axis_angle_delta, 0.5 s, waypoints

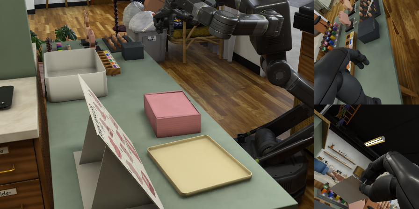R 594 -186 212, 88 24 -42, 41 10 91, 0, tips 15 41 124, 24 53 125, 6 50 126, -10 40 58, -21 40 53. L 537 147 206, 0 0 -100, -64 77 0, 73, tips 15 -3 125, 24 -91 125, 6 -90 125, -10 -40 66, -22 -39 60. Base. Camera 426 2044 636, 8 -92 -39, -100 -7 -3

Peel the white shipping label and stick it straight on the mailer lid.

right position: 2.0 3.6 -0.8; rotation: -0.12 0.55 -0.82 17.4; thumb: 0.1 1.3 -0.5; index: -0.1 -0.6 -0.2; middle: -0.1 -0.8 -0.5; ring: 0.0 0.1 -0.2; little: 0.0 0.1 -0.2
left position: 0.1 0.1 0.0; rotation: -0.98 0.13 0.17 0.1; gripper: 7.3; thumb: 0.0 -0.1 0.0; index: 0.0 0.0 0.0; middle: 0.0 0.1 0.0; ring: 0.0 0.0 0.0; little: 0.0 0.0 0.0
base: 0.0 0.0 0.0
